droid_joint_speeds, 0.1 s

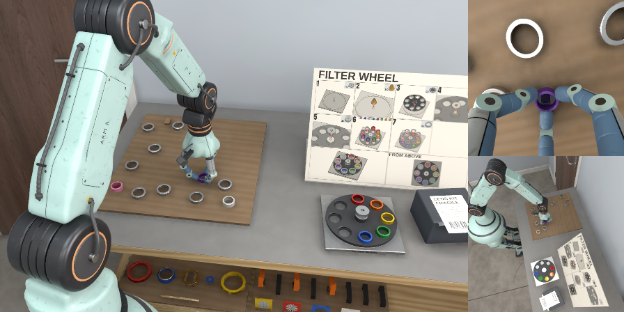R joints 21 30 109 5 34 -60, 424 -171 25, 0 0 -100, 82 58 0, 26, tips 0 -20 146, 19 11 146, -18 11 146. Torso joints 281. Base. Camera -483 -313 829, 78 5 -63, 5 -100 -2

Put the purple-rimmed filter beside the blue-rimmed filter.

[0.00, -0.06, 0.00, -0.01, 0.06, 0.01, 0.92, 0.000, 0.000, 0.000, 0.000, 0.000, 0.000, 0.000, 0.000, 0.000, 0.000, 0.000, 0.000, 0.00]
